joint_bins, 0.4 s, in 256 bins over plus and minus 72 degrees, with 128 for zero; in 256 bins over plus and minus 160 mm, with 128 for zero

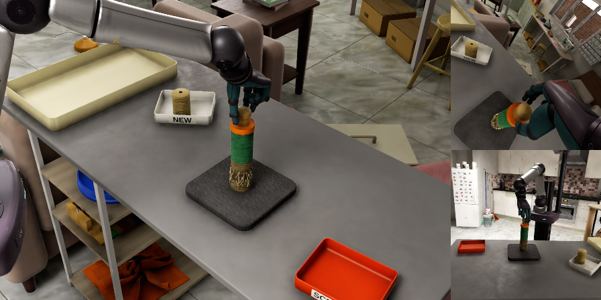R joints -9 33 -8 77 39 49 -64, 645 122 239, -2 0 -100, 69 72 -1, 47, tips 15 16 124, 23 78 125, 6 78 125, -10 40 66, -22 39 60. Torso joints 656. Base. Camera 371 -842 889, 19 78 -60, 97 -24 0

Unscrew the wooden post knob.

76 135 74 134 99 116 228 127 128 128 128 128 128 128 128 128 128 128 128 128 128 128 128 129 128 128 128
